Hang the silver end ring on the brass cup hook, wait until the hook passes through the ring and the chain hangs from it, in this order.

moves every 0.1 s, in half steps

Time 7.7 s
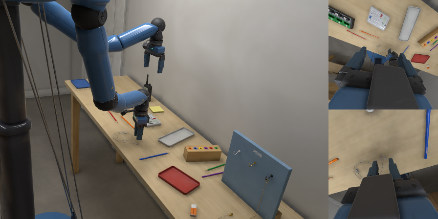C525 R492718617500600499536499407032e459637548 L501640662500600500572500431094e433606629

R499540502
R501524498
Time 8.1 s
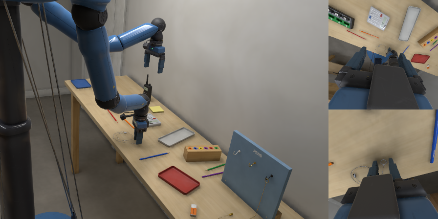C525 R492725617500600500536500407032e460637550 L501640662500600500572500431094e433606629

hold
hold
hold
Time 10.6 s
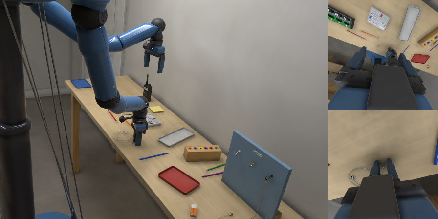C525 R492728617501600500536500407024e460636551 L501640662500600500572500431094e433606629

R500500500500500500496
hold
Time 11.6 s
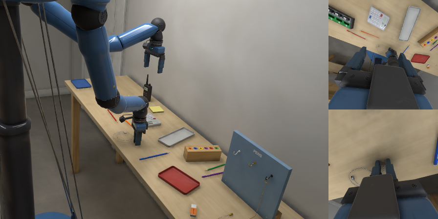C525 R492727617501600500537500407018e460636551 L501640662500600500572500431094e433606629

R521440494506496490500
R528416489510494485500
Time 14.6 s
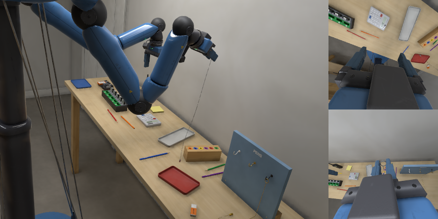C525 R563588567562556555565501424018e493629531 L501640662500600500572500431094e433606629

R559510406495510506500
R559510406495510503500
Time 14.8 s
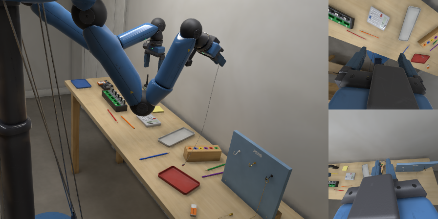C525 R569589556563558551563501422018e496627526 L501640662500600500572500431094e433606629

R561514407493510505500
R560522409493510508500
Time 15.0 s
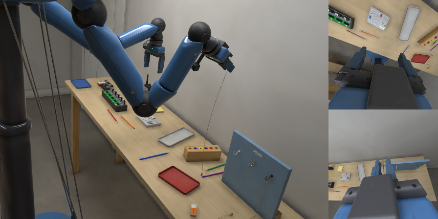C525 R576591546563561548560501420018e499625521 L501640662500600500572500431094e433606629

R559532413492510509500
R558546420491508511500
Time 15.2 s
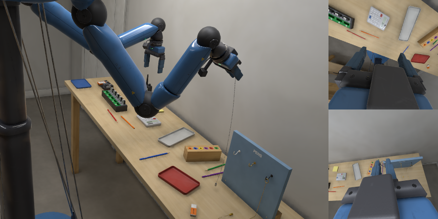C525 R583595536562565544557501418018e501624517 L501640662500600500572500431094e433606629

R556560429488508514500
R551576441487506518500
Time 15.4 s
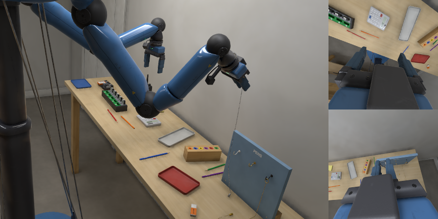C525 R589603529559570540555501417018e502622514 L501640662500600500572500431094e433606629

R546588452486504520500
R538598464486504520500
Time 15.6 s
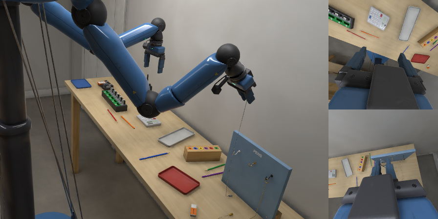C525 R593610525555575537555501416018e503621513 L501640662500600500572500431094e433606629

R532604475485502521500
R528606482483502523500
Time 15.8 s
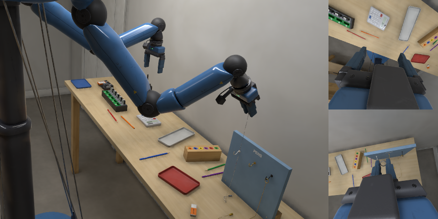C525 R597622522549581532554501416018e504621513 L501640662500600500572500431094e433606629

R526608488483502523500
R525610490485500521500
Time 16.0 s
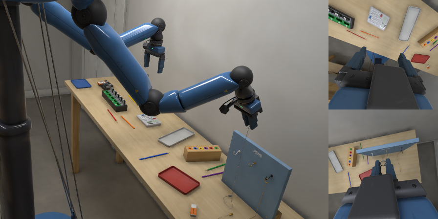C525 R601637520540588526554501416018e505620514 L501640662500600500572500431094e433606629

R525602490485500521500
R518582492487500518500
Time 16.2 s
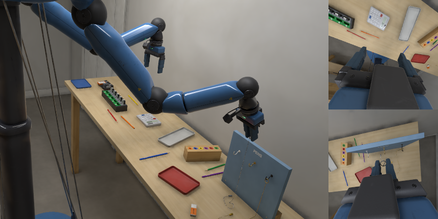C525 R603648518532592521554501416018e508618514 L501640662500600500572500431094e433606629

R512558495491500511500
R506530500495500506500
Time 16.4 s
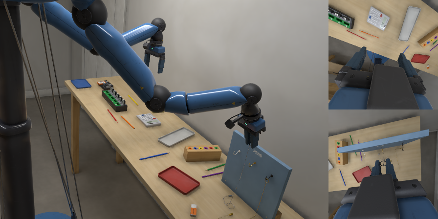C525 R605653518529594519554500416018e510616515 L501640662500600500572500431094e433606629

hold
hold
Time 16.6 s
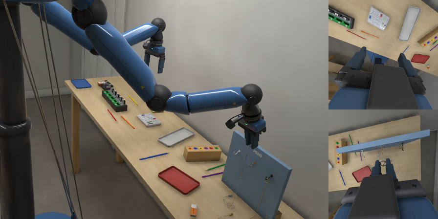C525 R605654518529594518554500416018e510615515 L501640662500600500572500431094e433606629

hold
hold
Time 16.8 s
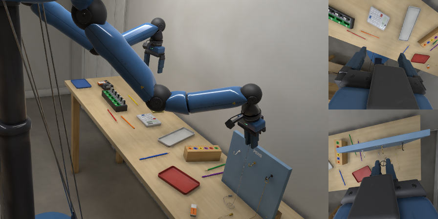C525 R605653518529594518554500416018e510615515 L501640662500600500572500431094e433606629

hold
hold
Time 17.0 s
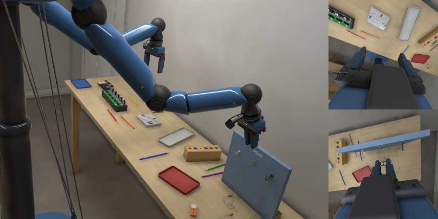C525 R605654518529594518554500416018e510615515 L501640662500600500572500431094e433606629

hold
hold
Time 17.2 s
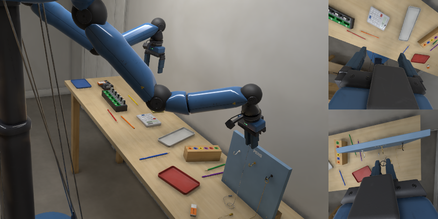C525 R605654518529594518554500416018e510615515 L501640662500600500572500431094e433606629

hold
hold
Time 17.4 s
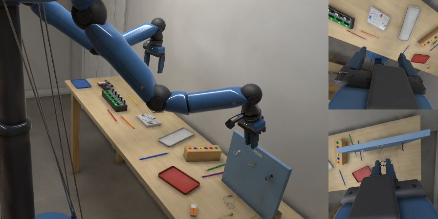C525 R605654518529594518554500416018e510615515 L501640662500600500572500431094e433606629

hold
hold
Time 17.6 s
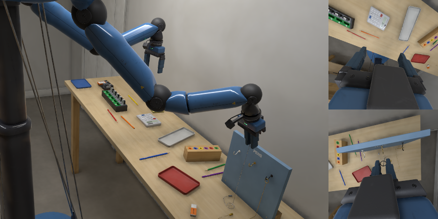C525 R605654518529594518554500416018e510615515 L501640662500600500572500431094e433606629

hold
hold
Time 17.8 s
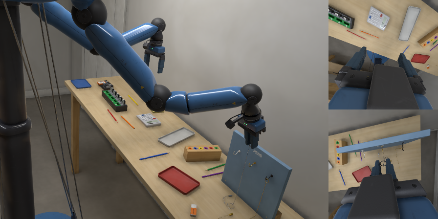C525 R605654518529594518554500416018e510615515 L501640662500600500572500431094e433606629

hold
hold
